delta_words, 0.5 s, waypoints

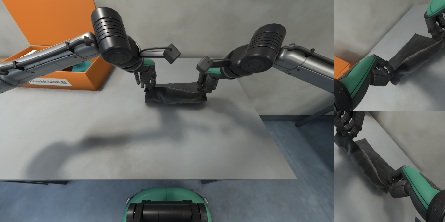R 138 295 309, 1 100 -2, -25 2 97, 0, tips 15 46 122, 24 54 126, 3 53 125, -13 47 121, -27 49 109. L -63 273 313, -1 100 0, -16 0 -99, 0, tips 18 -48 121, 25 -56 126, 4 -51 124, -13 -50 122, -27 -52 110. Base. Head 0 38. Camera 369, 0 80 60, 100 0 0

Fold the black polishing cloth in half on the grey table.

R down 5 near 5 tipaway 0t505526485i495480491m502491495r500500500l500500500 L down 5 near 5 tipaway 0t502476486i494518491m501505497r500500500 B500500500 E501500
